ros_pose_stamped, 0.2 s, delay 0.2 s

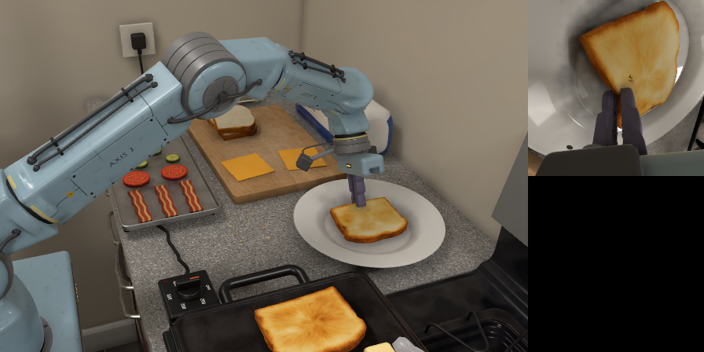R 702 71 32, 1 -41 -91, -1 -91 41, 5. Base. Camera 226 -695 626, 30 80 -52, 94 -35 1
pose: {position: {x: 0.7023, y: 0.0711, z: 0.0319}, orientation: {x: 0.977, y: -0.003, z: 0.005, w: 0.211}}
gripper: {position: 0.0053}
base: {forward: 0.0000, left: 0.0000, turn_left: 0.000}

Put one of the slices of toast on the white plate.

pose: {position: {x: 0.7019, y: 0.0746, z: 0.0211}, orientation: {x: 0.977, y: -0.003, z: 0.005, w: 0.211}}
gripper: {position: 0.0236}
base: {forward: 0.0000, left: -0.0002, turn_left: 0.000}
